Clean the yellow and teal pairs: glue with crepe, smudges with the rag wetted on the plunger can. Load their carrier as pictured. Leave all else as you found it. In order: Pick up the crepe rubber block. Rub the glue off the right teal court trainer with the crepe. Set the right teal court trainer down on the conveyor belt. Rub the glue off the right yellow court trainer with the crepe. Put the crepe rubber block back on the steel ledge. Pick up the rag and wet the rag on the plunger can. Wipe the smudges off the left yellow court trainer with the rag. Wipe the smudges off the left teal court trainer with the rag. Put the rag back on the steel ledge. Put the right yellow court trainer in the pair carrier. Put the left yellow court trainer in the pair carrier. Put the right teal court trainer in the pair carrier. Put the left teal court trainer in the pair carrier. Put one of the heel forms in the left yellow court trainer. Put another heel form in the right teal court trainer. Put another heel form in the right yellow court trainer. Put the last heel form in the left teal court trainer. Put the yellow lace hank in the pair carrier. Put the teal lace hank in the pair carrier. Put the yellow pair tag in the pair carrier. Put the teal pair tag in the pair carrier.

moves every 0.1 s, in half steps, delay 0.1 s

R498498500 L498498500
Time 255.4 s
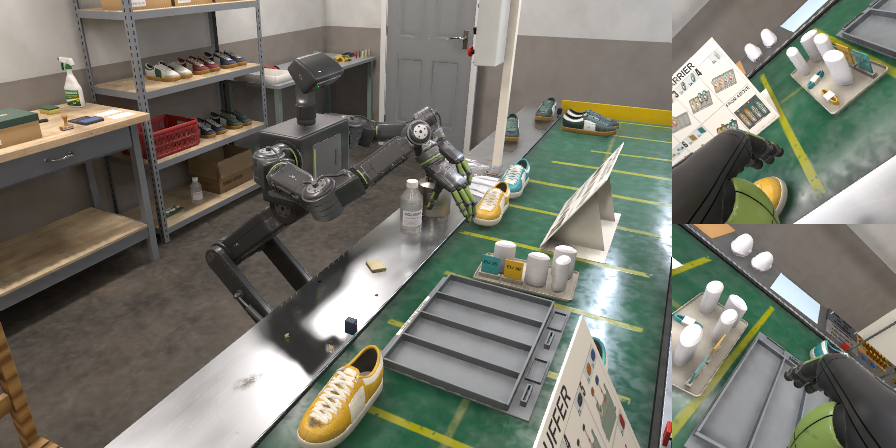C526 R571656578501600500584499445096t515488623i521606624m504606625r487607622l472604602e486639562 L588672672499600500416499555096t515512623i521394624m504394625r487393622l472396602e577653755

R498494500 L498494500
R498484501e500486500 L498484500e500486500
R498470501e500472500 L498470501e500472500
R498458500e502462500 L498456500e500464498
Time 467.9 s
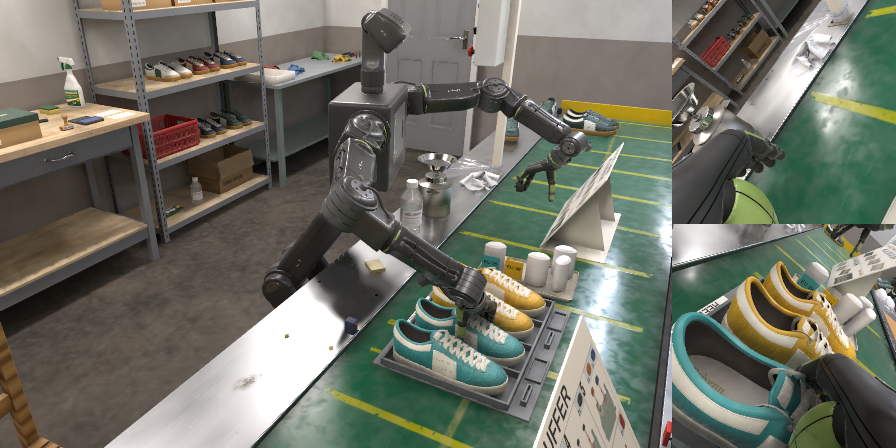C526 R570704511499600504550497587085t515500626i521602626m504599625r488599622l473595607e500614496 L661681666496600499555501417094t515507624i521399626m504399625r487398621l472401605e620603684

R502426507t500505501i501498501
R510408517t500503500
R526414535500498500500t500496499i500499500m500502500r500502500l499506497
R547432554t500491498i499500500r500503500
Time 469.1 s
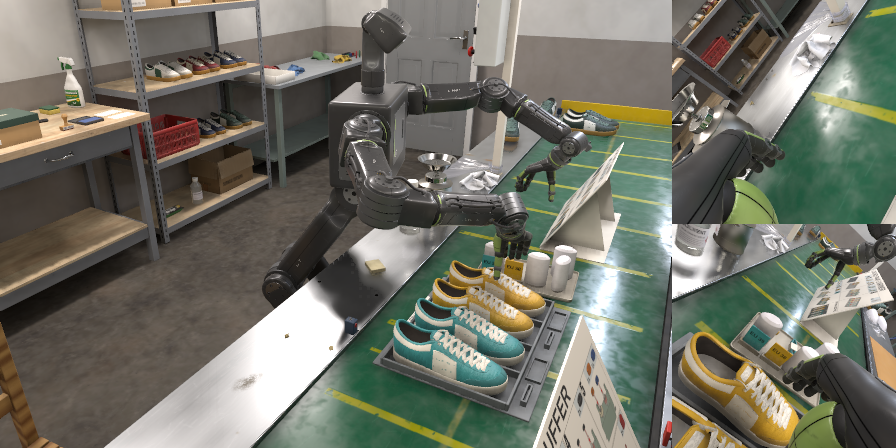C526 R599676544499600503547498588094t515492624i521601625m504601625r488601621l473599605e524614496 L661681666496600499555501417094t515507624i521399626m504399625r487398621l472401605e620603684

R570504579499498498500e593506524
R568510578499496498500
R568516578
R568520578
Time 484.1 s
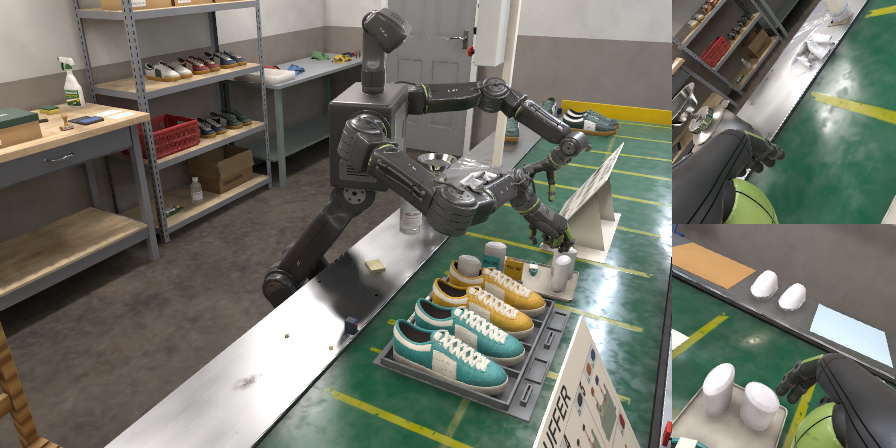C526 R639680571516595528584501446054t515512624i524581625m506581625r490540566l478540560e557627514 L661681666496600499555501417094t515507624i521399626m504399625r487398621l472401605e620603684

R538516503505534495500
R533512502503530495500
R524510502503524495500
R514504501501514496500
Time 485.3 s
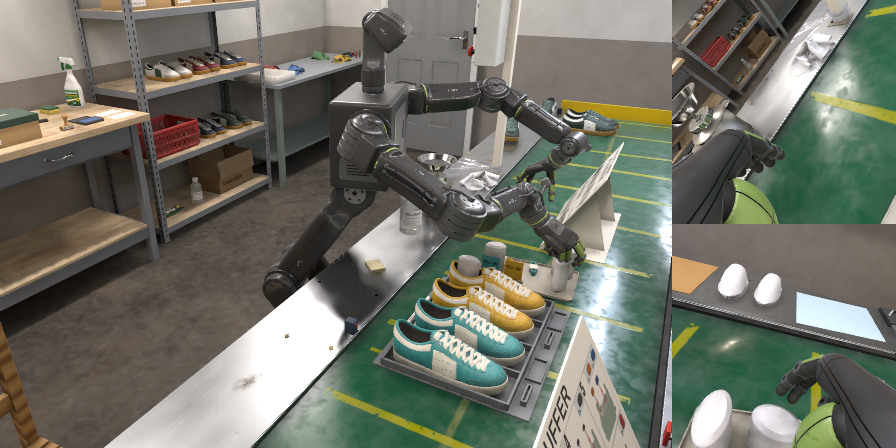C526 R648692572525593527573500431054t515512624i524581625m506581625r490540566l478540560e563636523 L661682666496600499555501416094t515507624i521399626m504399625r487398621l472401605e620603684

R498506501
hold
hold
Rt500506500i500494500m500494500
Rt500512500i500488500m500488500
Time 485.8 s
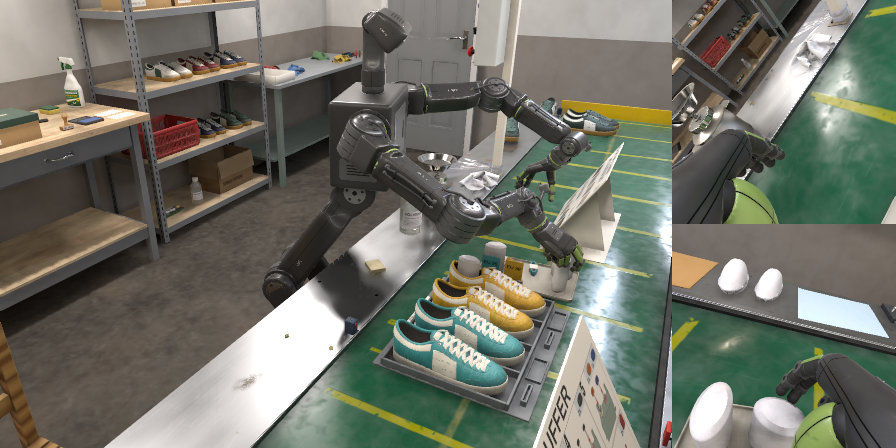C526 R648693572526593527572500431051t515513624i524580625m506580625r490540566l478540560e562636523 L661681666496600499555501417094t515507624i521399626m504399625r487398621l472401605e620603684

Rt500512500i500488500m500488500
Rt501500500i499500500m500499500
Rt501510498i499496499m500496498r500500499l501500499
Rt502526493i498488497m500488496r500500497l501500498
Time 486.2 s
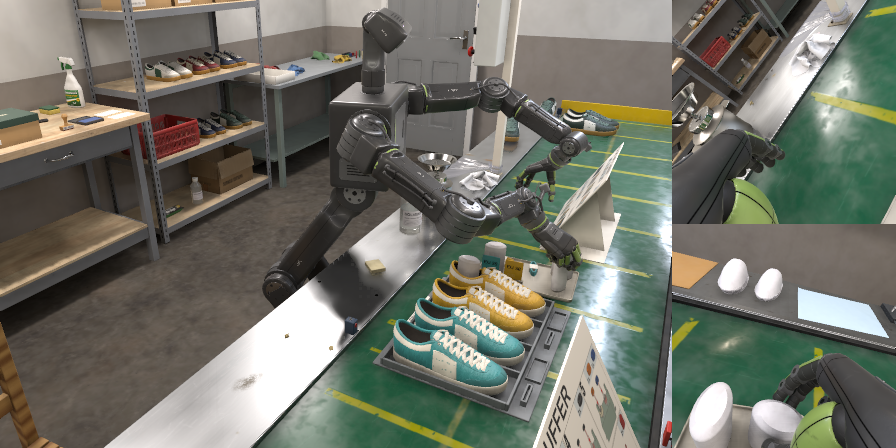C526 R648693572526593527572500431034t516522624i523572625m506571625r490540566l479540559e562636523 L661681666496600499555501417094t515507624i521399626m504399625r487398621l472401605e620603684

Rt504540484i498479494m499480492l501500497
Rt504538483i498479493m499480492r500500497
Rt504537484i498478493m499480492r500500497l500500498
Rt503534486i498479494m500481493l500500498
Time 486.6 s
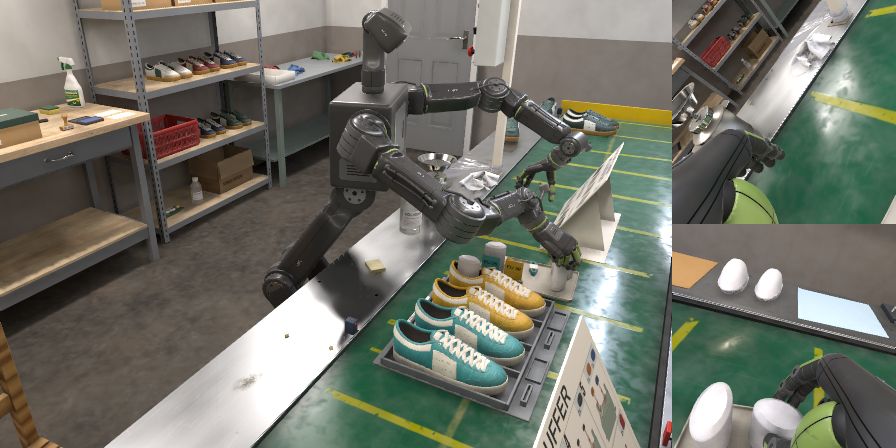C526 R648693572526593527572500431027t516527623i524569625m506569625r491540562l479540556e562636523 L661681666496600499555501417094t515507624i521399626m504399625r487398621l472401605e620603684

Rt503531488i498481494m500483493r500500497l500500498
Rt502527491i498485496m500487495l500501498
Rt501521494i498489497m499490497r499500497l500501498
R498494500t501514496i499492498m499493498l500501498
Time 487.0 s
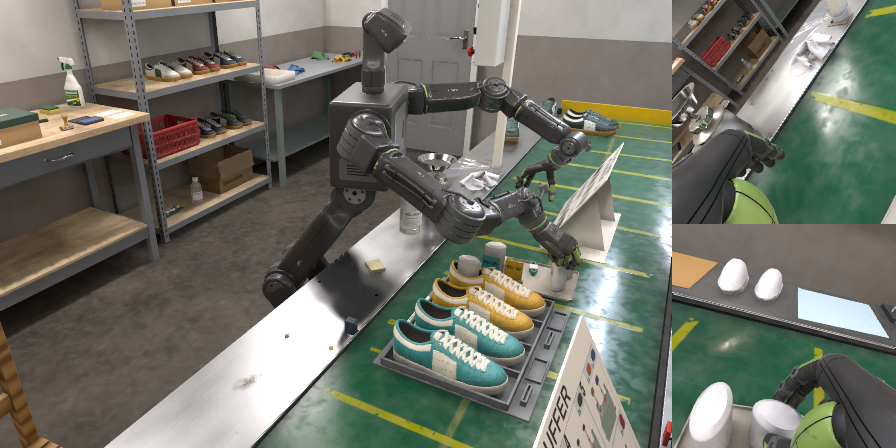C526 R648693572526593527572500431027t516526624i523568625m506568625r490540559l479540554e562636523 L661681666496600499555501417094t515507624i521399626m504399625r487398621l472401605e620603684

R498470500t501512497i499494498m500494498r500501498l500501498
R495440497500498498500t501510498i500494499m500495499l500501498
R475422484500488498500t501514497i499492499m500493498r500501499
R452420470500478500500t501519495i499490498m500491497r499501499e457450440
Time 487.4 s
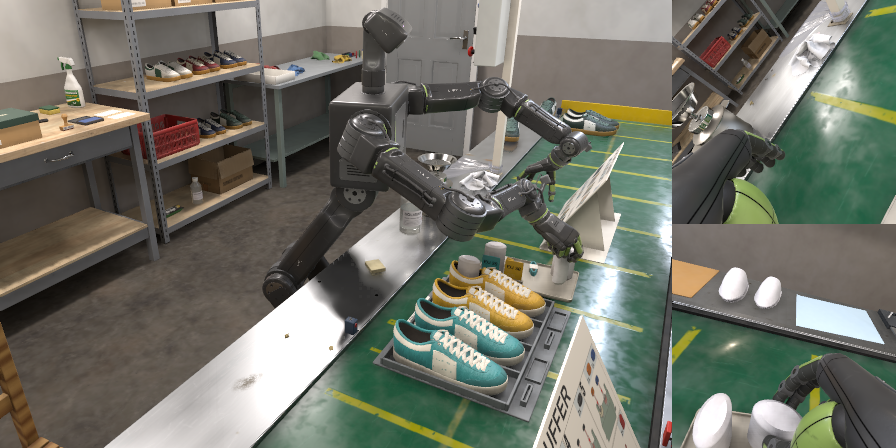C526 R646683571525593528575500434029t516525624i524569625m506568625r490541557l478542551e561632519 L661682666496600499555501417094t515507624i521399626m504399625r487398621l472401605e620603684

R433426455500470500500t501520494r499501499
R420438448500466500500t501518495i499491497m500492497r500502499
R417442445500462500500t501516496i499492498
R418444447500462500500
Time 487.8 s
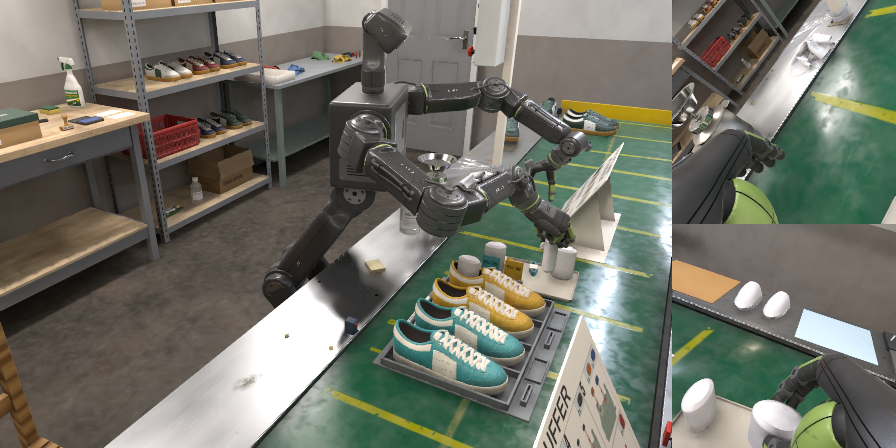C526 R631670560518593533588500453028t515525624i524568625m507568625r490543556l478542551e543621504 L661681666496600499555501417094t515507624i521399626m504399625r487398621l472401605e620603684

R418444447500462498500
R418446447500462498500
R419450445500462500500
R420454446500462500500
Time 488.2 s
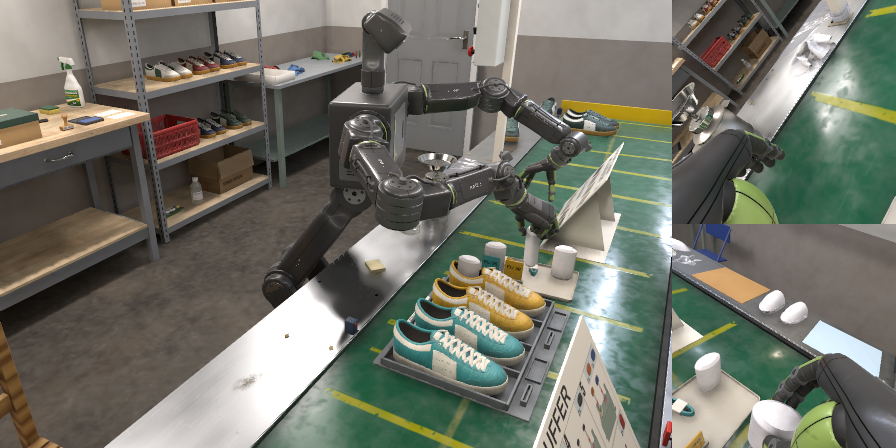C526 R613659549508593536598499479028t515525624i524568625m507568625r490543556l478542551e519613495 L661681666496600499555501417094t515507624i521399626m504399625r487398621l472401605e620603684

R420462448500462500500
R420468446500462500500
R420474446500462500500
R420480448500462500500
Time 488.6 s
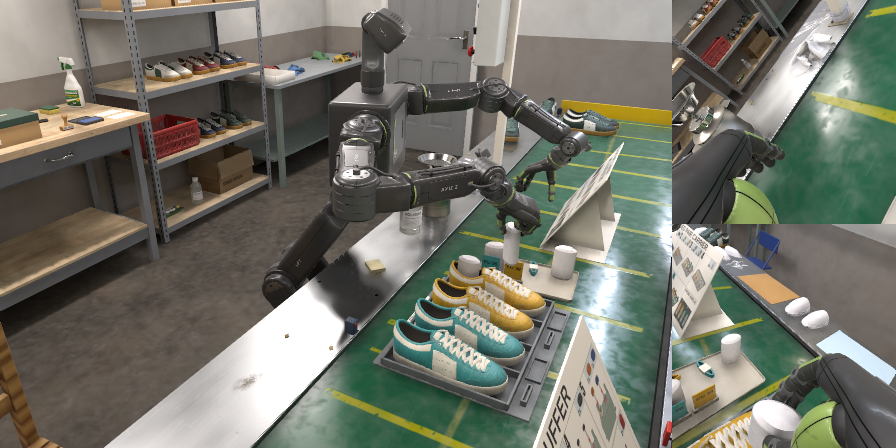C526 R596652537498593537600499507028t515525624i524568625m507568625r490543556l478542551e499608495 L661681666496600499555501417094t515507624i521399626m504399625r487398621l472401605e620603684

R420488448500462500500
R420494448500460500500
R420500448500460500500
R420506450500462500500
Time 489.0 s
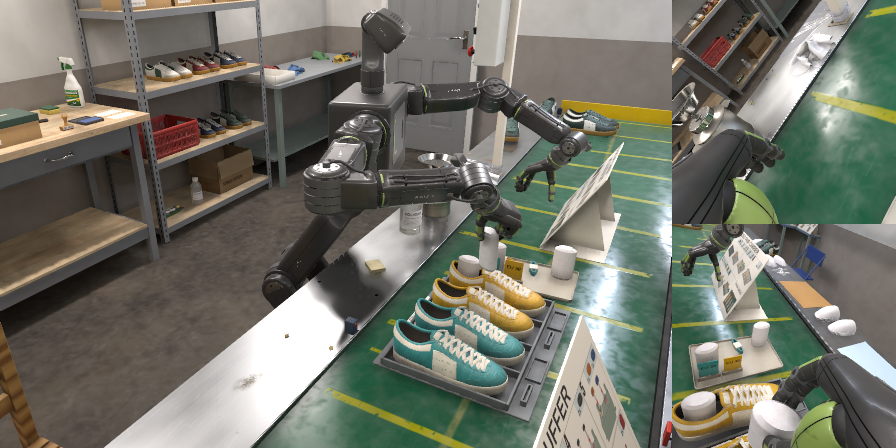C526 R579650526488593535594499535028t515525624i524568625m507568625r490543556l478542551e487606498 L661681666496600499555501417094t515507624i521399626m504399625r487398621l472401605e620603684

R418514449500462500500
R418520449498462501500
R420524450498462501500
R420526450500462502500t502516496m499493498
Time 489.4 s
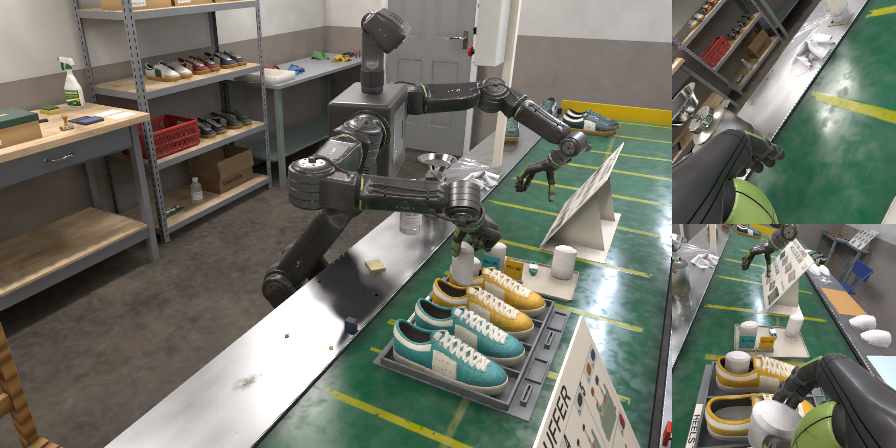C526 R561654514479593530580499560028t515525624i524568625m507568625r490543556l478542551e481604500 L661681666496600499555501416094t515507624i521399626m504399625r487398621l472401605e620603684

R420526450500462502500
R420526450498462500500
R419528452498462500500e494506501
R424532455498466501500
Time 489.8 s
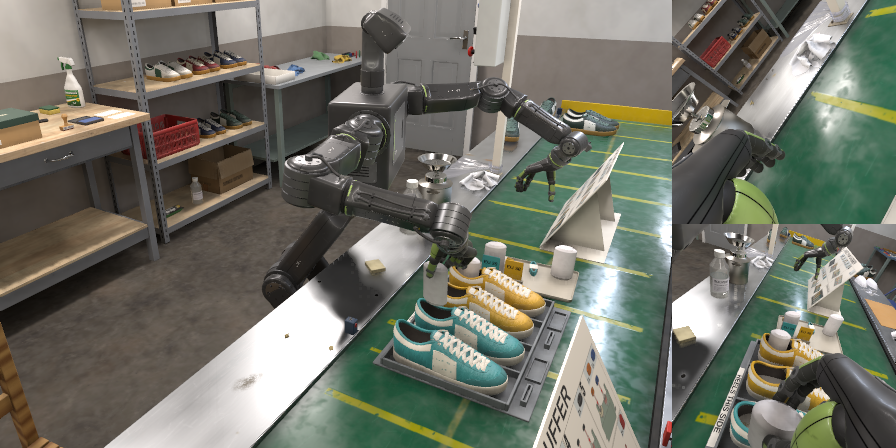C526 R544660503472593524561498579028t516525624i524569625m506568625r490543556l478542551e479604501 L661681666496600499555501416094t515507624i521399626m504399625r487398621l472401605e620603684

R450540469498476501500
R475546486500488502500
R492530498
R498510501
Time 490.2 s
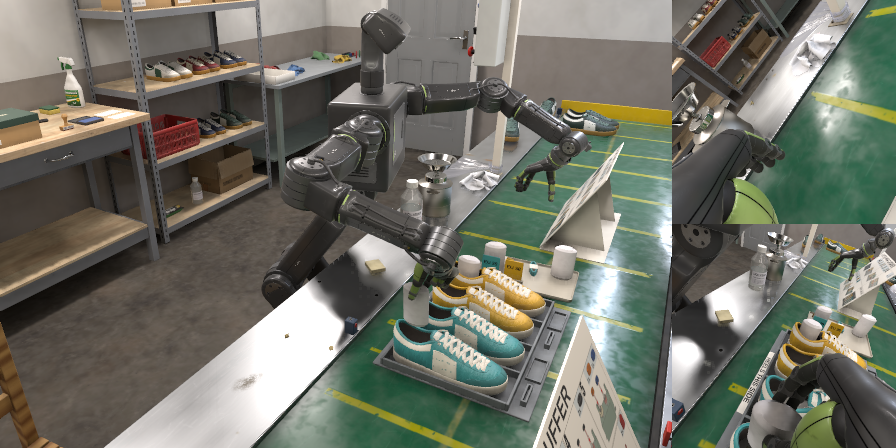C526 R537669498469593520552499586028t516525624i524569625m506568625r490543556l478542551e480605500 L661681666496600499555501417094t515507624i521399626m504399625r487398621l472401605e620603684

hold
hold
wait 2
R499496504
R501496504
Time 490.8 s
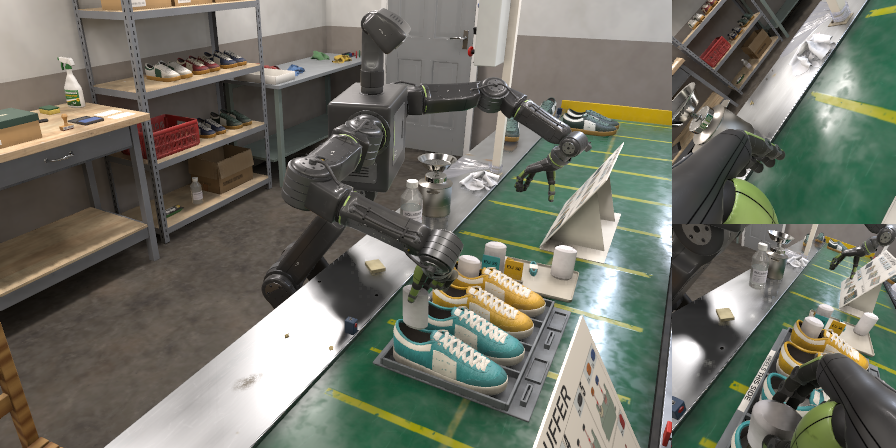C526 R537669498468593520552499586028t516525624i524569625m506568625r490543556l478542551e480605500 L661681666496600499555501417094t515507624i521399626m504399625r487398621l472401605e620603684

hold
hold
hold
R496518507498498501500
R493542511495498503500
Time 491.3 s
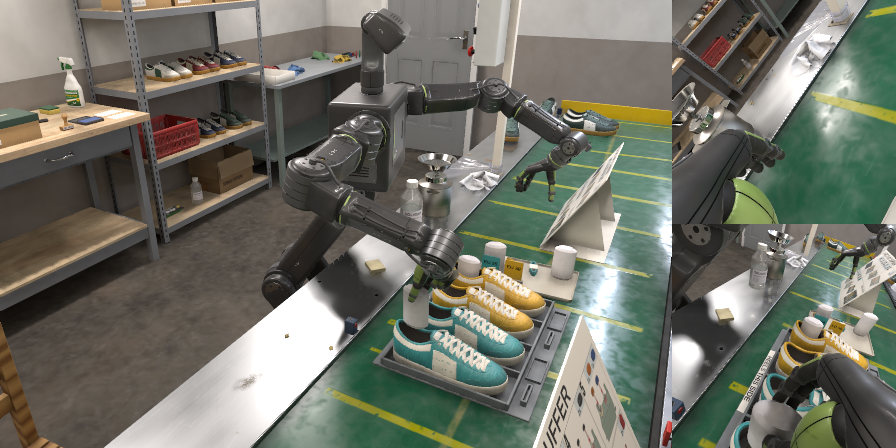C526 R537669499469593520552499586028t516525624i524569625m506568625r490543556l478542551e480605500 L661681666496600499555501417094t515507624i521399626m504399625r487398621l472401605e620603684

R496560509
R499568504
R500560502
R498546501
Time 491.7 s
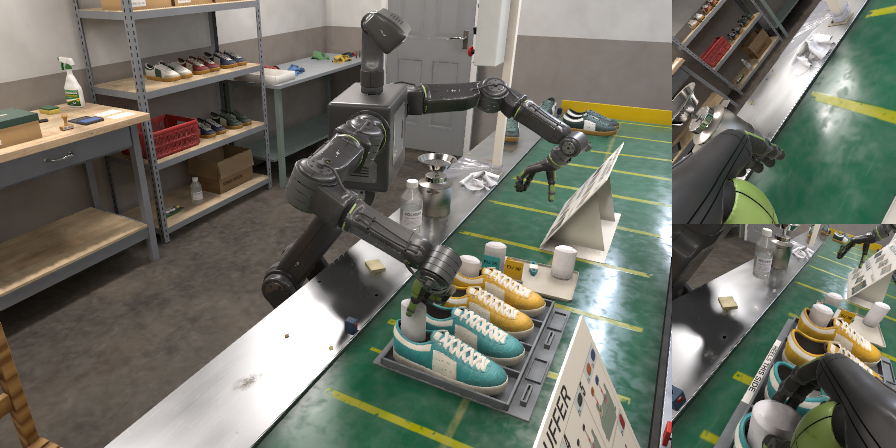C526 R536683500467593518551501586028t516525624i524569625m506568625r490543556l478542551e484606499 L661681666496600499555501417094t515507624i521399626m504399625r487398621l472401605e620603684

R498534501
R500524502
hold
R497504503
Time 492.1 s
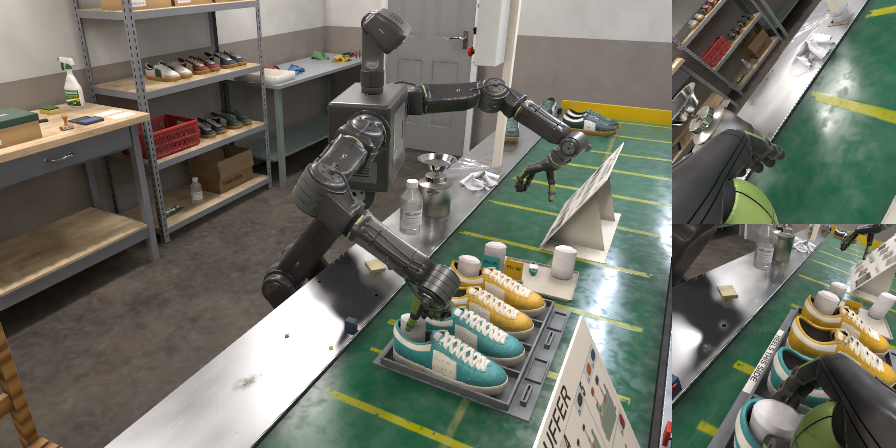C526 R536689500467593518551501586028t516525624i524569625m506568625r490543556l478542551e486607498 L661681666496600499555501416094t515507624i521399626m504399625r487398621l472401605e620603684

Rt501518495i499491497m500492497
hold
R500498502
hold
hold
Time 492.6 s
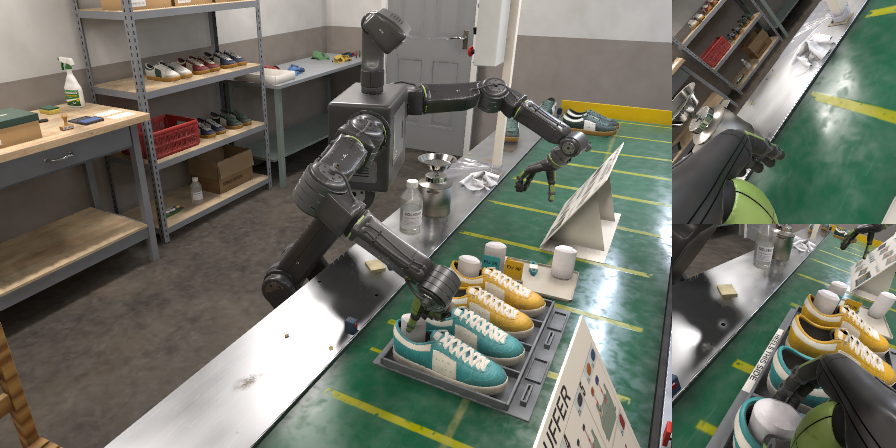C526 R536689499467593518551501586028t516525624i524568625m506568625r490543556l478542551e486607498 L661681666496600499555501417094t515507624i521399626m504399625r487398621l472401605e620603684

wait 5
Rt500517495i499491498m500493498
Rt500508498i499496499m500497499
R495500503t500499500i500501500m500501500
R495502503t500498500i500502500m500502500
Rt500496500i500504500m500504500
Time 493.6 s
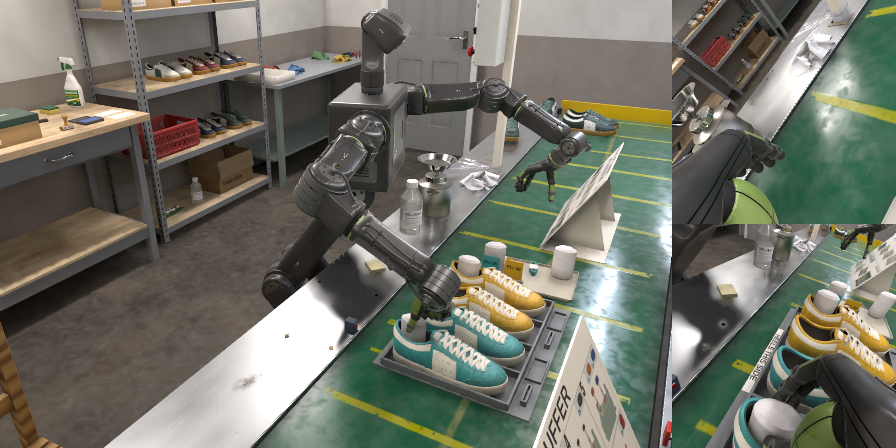C526 R536689500467593518551501586031t516524624i524570625m506569625r490543556l478542551e486607498 L661681666496600499555501417094t515507624i521399626m504399625r487398621l472401605e620603684

Rt500489500i500512500m500512500r500498502l500499502
Rt500489500i500510500r500499504l500499503
Rt500493500r500497504l501498506
Rr500499505
